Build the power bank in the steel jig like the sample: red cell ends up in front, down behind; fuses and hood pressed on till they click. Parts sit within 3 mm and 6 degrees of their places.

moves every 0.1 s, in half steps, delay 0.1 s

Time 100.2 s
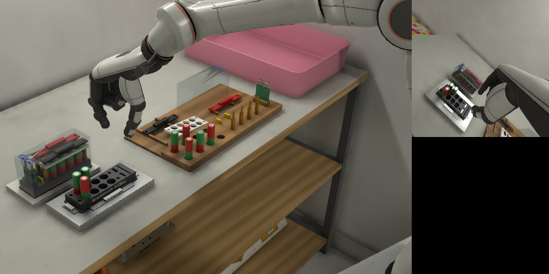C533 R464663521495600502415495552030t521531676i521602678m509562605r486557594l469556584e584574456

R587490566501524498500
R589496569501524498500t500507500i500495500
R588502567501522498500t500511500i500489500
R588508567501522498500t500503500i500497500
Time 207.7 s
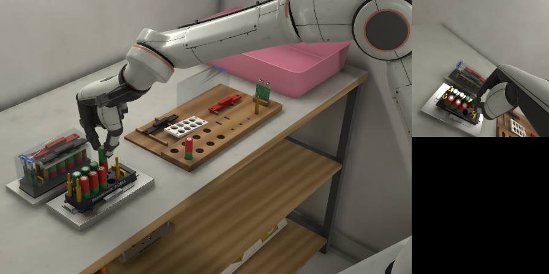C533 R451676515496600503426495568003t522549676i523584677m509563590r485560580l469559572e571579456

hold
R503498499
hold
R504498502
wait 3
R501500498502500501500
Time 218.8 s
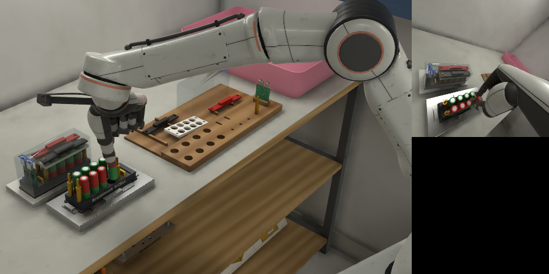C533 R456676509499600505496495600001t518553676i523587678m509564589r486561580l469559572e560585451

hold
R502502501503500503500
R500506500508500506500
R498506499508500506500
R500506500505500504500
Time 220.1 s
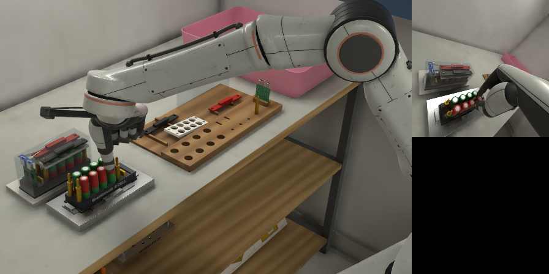C533 R455681509495599510496490599001t518553676i523587678m509564589r486561580l469559572e559586450

R503512499
R503510499
R503504499
hold
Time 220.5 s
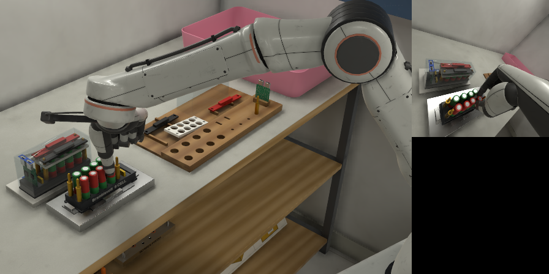C533 R455684509495599509496490599001t518553676i523587678m509564589r486561580l469559572e559586450

hold
Rt500506498i501494498
Rt500499500i500499500
Ri500501500
Rt500499500i500502500
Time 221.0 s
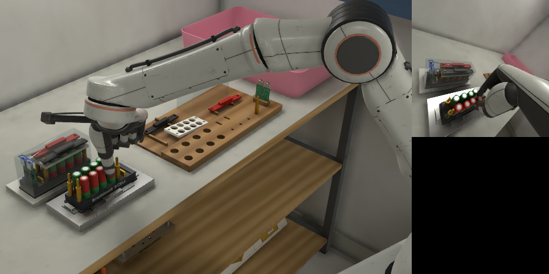C533 R455684509495599509496490599003t517552676i523588678m509564589r486561580l469559572e559586450

Rt500498500i499502500
Rt500497500i499503500
Rt501496500i500504500
R502498501i500502500
Rt502495500m500497505r500497504l501498505
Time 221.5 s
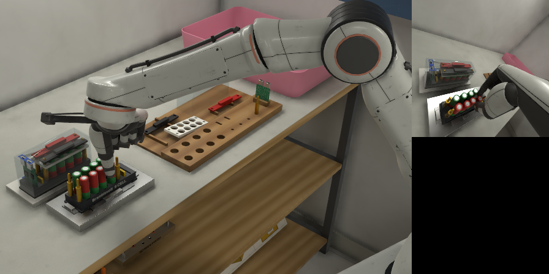C533 R455684509495599509496490599009t518548676i522592678m509564589r486561580l469559572e559586450

Ri500498500
R503494499t501497500i500497500l501498503
R503486499m500501502r500500502l500500501
R503476499
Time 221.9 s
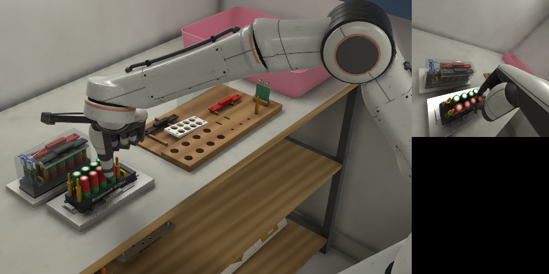C533 R455684509495599509496490599011t519544676i522591678m509561594r486558584l469557577e559586450

R503468499m500500503r500500502l500500502
R503468499t501499500m500498505r500500504l501498503
R503474499t502499500m500498505r500499506l501498504
R503484499i499500500m500499505r500499506l501498504
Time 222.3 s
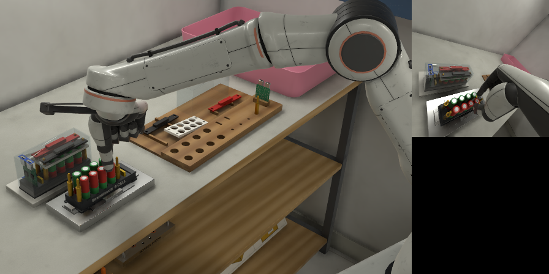C533 R455678509495599509496490599011t520543676i522590678m509560598r486558588l469556580e561585450

Rr500500503l501500502
Rm500501503r500500503l501500502
R502498501l500501502
Rm499501502
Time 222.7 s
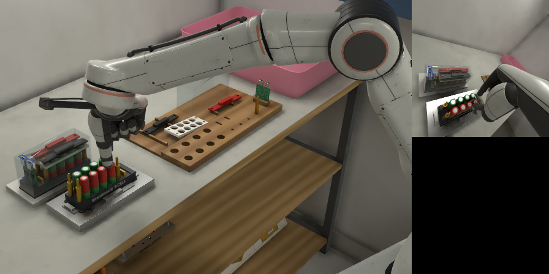C533 R455677509495599509496490599011t521543676i522590678m510560602r486557593l470555583e561585450

Rm499501502l500500501
Rt501498501i500503501
R503498499t500486503i499517503
Rt500466503i499536502m500501501
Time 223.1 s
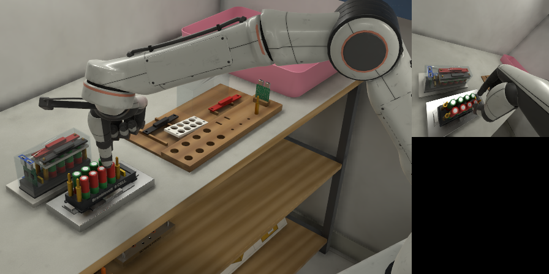C533 R455677509495599509496490599019t521538678i521596680m509561604r486557594l470555585e561585450

Rt500454500i500543499
Rt501459496i501539495
Rt501475495
Rt500489497
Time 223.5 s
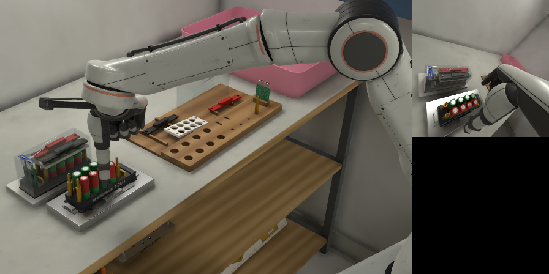C533 R455677509495599509496490599095t522488676i522647677m509562605r486557594l470555585e561585450

hold
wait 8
R507488503t500507502i500498501
R513476510t500513502i499492502
R528470526t500516501i499489501
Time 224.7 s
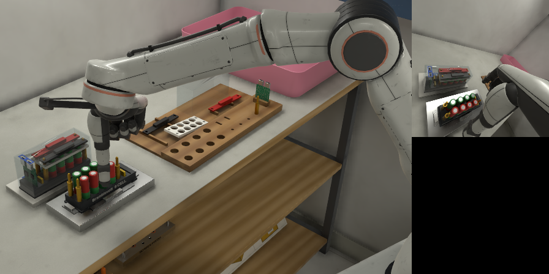C533 R455675510495599510496490599095t521488676i522646677m509562605r486557594l470555585e562584450

R543474540498500499500t500511500i500489501
R557476554t500509500i500489500
R564482562498500499500t500511500i500489500
R568486564498498499500t500511500i500490500
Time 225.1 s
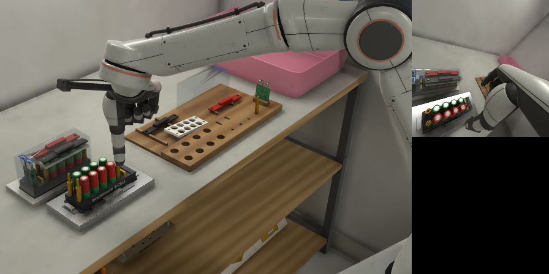C533 R465670519496600509495491600070t522505677i521630678m509562605r486557594l470555585e570579452

R568490564t500510500i500490500
R566492563498500499500t500509500i500489500
R566494563t500508497i500490497
R566494563501500498500t500508492i500489488
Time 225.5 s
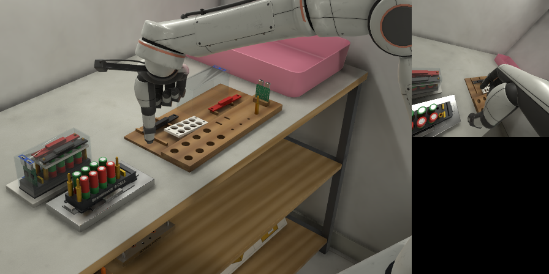C533 R479669533496600506494493600050t521518677i521616678m509562605r486557594l470555585e579576455

R565496560501498498500t501509484i502488479
R563498559498498499500t500507486i502489483
R561500559t500503491i502490491
R563502559t501506492i501490498
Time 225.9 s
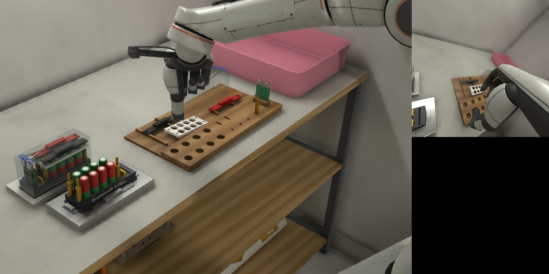C533 R493669547497600505493495600030t522529661i523600657m509562605r486557594l470555585e585574457

R565502560501500498500t502511495i501489500
R562504561499500497500t502510496i501490500
R562506561t501507499i500495500
R563506559500500500500t501505500i501496500
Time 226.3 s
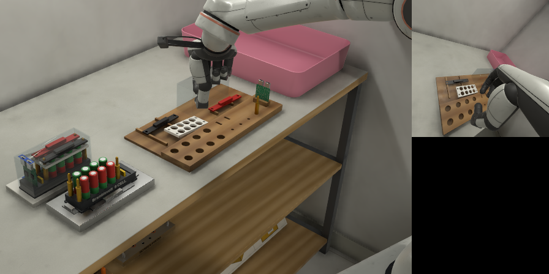C533 R506670560498600504493496600013t524540655i525587657m509562605r486557594l470555585e588574460

R565506560500500500500t500508500i500498500
R565508560500500500500t500499499i501496499r500500499
R566510563498500499500t500499500i500499500r499500500
R566512563t500503500
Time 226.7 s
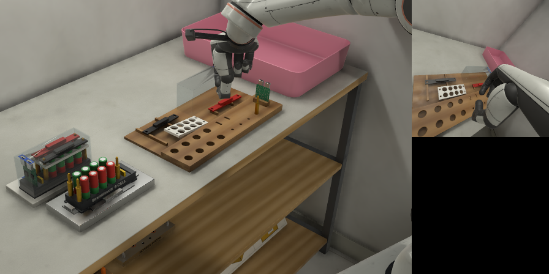C533 R520672574498600502492498600008t524544654i526584657m509562605r486557593l470555585e591575465

R569514566501500498500t500503499i500498499
R569520566501500498500t500503500i499500500
R569524566500500500500t500501500i500499500
R558530555500500500500t500504499i500497498m500500498r500500498l501501498
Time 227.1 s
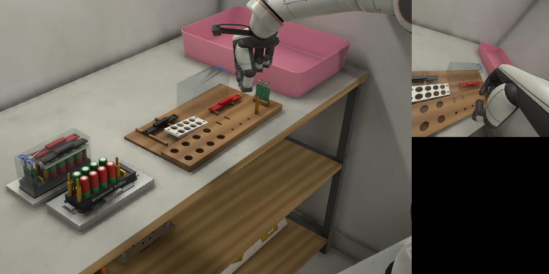C533 R535676588499600501491499600005t524547654i525584657m509562605r485557594l469555585e592577472

R550534545t500501500i500500499m500500501r501500500l501500500
R529530524t500501500i500501500m500500501
R511524509t500500501r500500501
R502512501i500501501
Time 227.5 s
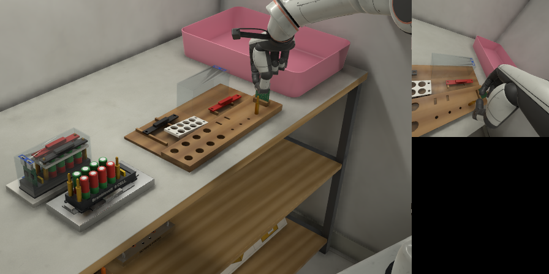C533 R543683596499600500491500600003t524549654i526584656m509562605r486557594l470555584e592579478

hold
R501498498500500500500
hold
hold
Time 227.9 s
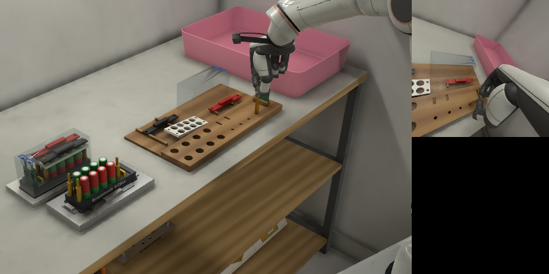C533 R543684597499600501491499600003t524549655i526584657m509562605r486557594l470555584e592580478

hold
hold
R499498497
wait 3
R502508496
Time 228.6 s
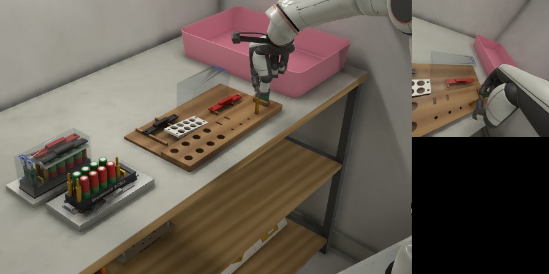C533 R543685597499600501491499600003t524549655i526584657m509562605r486557594l470555584e592580478

R502518496
R501522498
R501516498
R501510498
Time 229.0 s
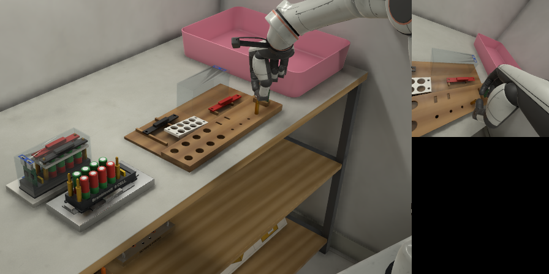C533 R543688596500600501491499600003t524549655i526584657m509562605r486557594l470555584e591580479

R501504498
hold
hold
Rt500503500i500497500
Rt500505500i500495500
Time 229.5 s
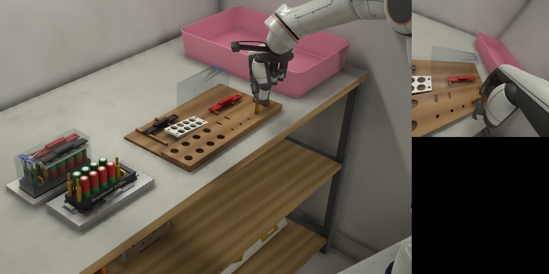C533 R543690596499600501491499600002t524550655i526584657m509562605r486557594l470555584e591581479

Ri500495500
Rt500504500i501495500
Rt500503500i501495500
Rt500503500i501494500
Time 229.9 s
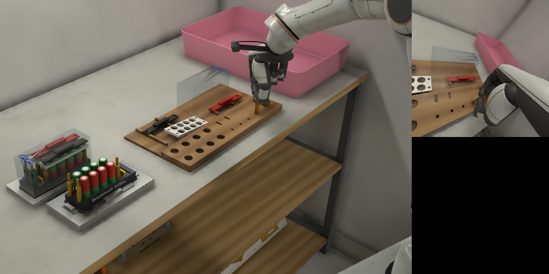C533 R543690596499600501491499600000t525555655i526578657m509562605r486557594l470555584e591581479

Rt500504500
Rt500500499i500499499
R503500499t500503498i500497497m500500498r500500498l500501498
Ri500496497m500499495r500500496l501500496
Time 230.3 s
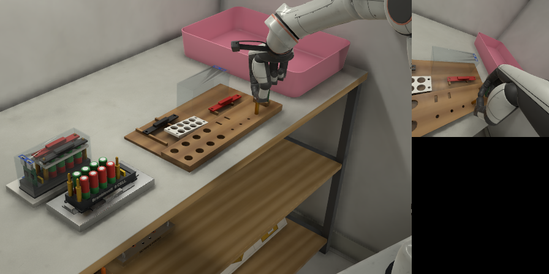C533 R543690596499600501491499600000t524555655i526576657m509562605r486557593l470556584e591581479

Rt501504498r500500496l501501496
R501496498m500500495r500500496l501501496
R501486498m500500495r500500496l501501496
R499472497500498500500r500501496l500501497
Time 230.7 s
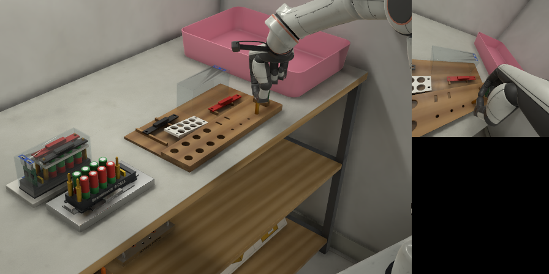C533 R543689596499600501491499600000t525555655i526576657m509561598r486557587l470557578e591580479

R488458488500494500500t500504498m500500496r500501496l500501497
R474454475500490500500
R454456457500480500500m500501497r499501497l500501497
R435460440500472500500
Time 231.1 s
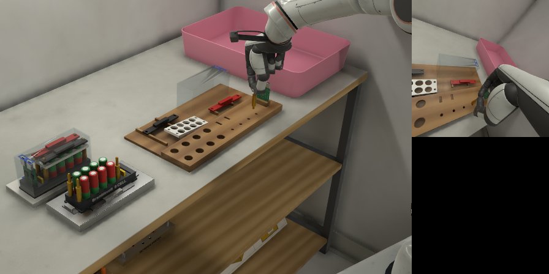C533 R537680591499600501482499598000t524555655i526576657m509562594r486558583l470558575e593578474

R425466433500468500500i501495498m500502498r500502498
R420472429498466499500
R418478425497466501500
R419482428497466501500
